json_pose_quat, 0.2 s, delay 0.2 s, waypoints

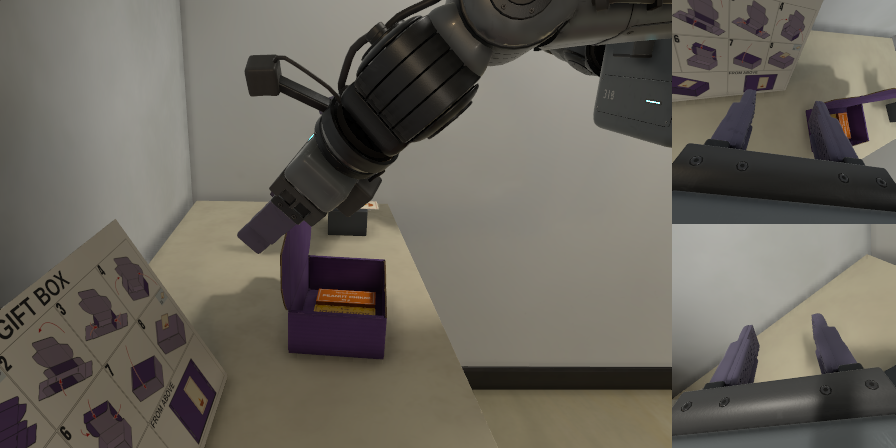R 613 -352 360, 91 -20 -37, -33 -89 -32, 58. L 691 422 349, 54 -52 -66, -39 -85 35, 59. Base. Camera 656 909 510, -5 -94 -33, -100 5 3
{"right": {"position": [0.613, -0.352, 0.360], "rotation": [0.036, -0.796, 0.231, -0.559], "gripper": 0.058}, "left": {"position": [0.691, 0.422, 0.349], "rotation": [0.242, 0.903, -0.129, 0.332], "gripper": 0.059}, "base": [0.000, 0.000, 0.000]}

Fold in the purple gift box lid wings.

{"right": {"position": [0.623, -0.296, 0.374], "rotation": [0.037, -0.776, -0.012, -0.630]}, "left": {"position": [0.696, 0.331, 0.368], "rotation": [0.178, 0.806, -0.232, 0.515]}}
